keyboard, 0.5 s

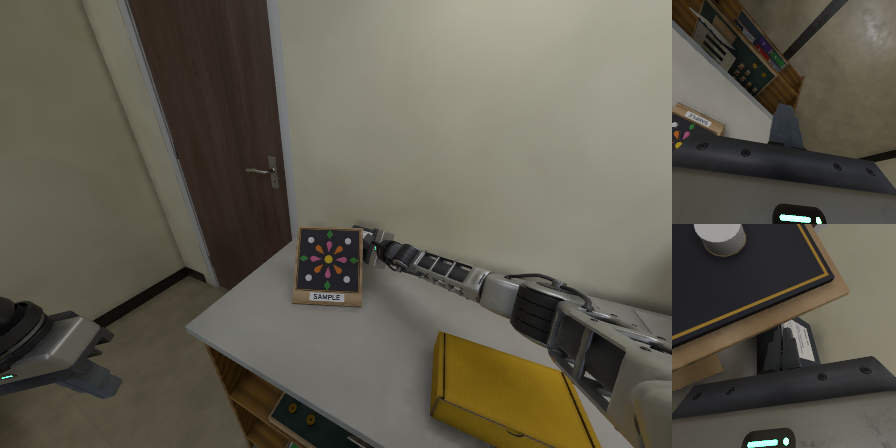R 84 411 649, -50 28 82, 28 -85 45, 0. L -316 342 169, 19 97 16, -97 21 -11, 0. Base. Camera 1283, 0 47 88, 100 0 0

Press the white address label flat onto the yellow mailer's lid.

R> d5 r26 w8 x1
